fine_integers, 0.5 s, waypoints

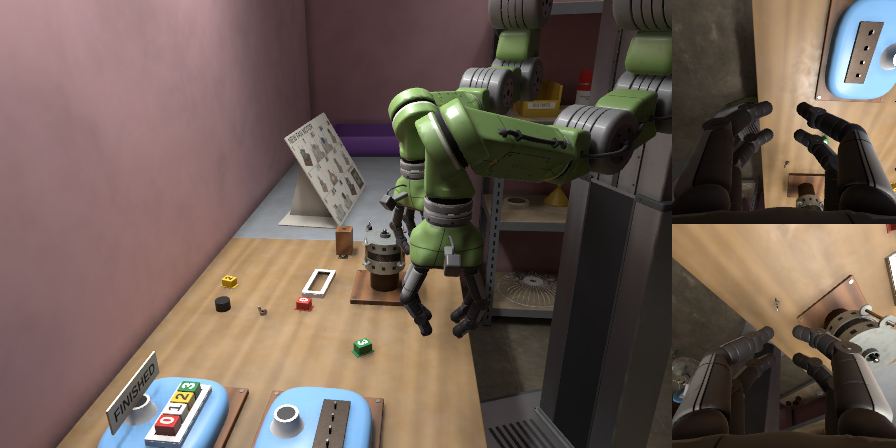R 420 83 158, -10 -6 -99, 47 -88 1, 20, tips 18 -18 146, 18 18 147, -18 18 146, -18 -18 146. L 500 353 176, 0 0 -100, 93 -36 0, 26, tips 18 21 147, 18 -21 147, -18 -21 147, -18 21 147. Base. Camera 768 906 563, -20 -91 -37, -97 23 -4
41987,8349,15788,30132,7474,-1705,1987,1812,-1831,14633,1842,1757,14659,-1842,1790,14619,-1842,-1784,14624,50027,35286,17572,25871,17774,24,2608,1813,2130,14684,1842,-2078,14651,-1842,-2058,14698,-1842,2055,14692,0,0,0

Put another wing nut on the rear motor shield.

41684,9961,5209,29805,8769,-1593,2018,1814,-1838,14632,1842,1772,14657,-1842,1822,14629,-1842,-1815,14634,50088,34952,17578,25905,17729,43,2630,1808,2138,14683,1842,-2111,14660,-1842,-2054,14716,-1842,2087,14701,4,16,-1
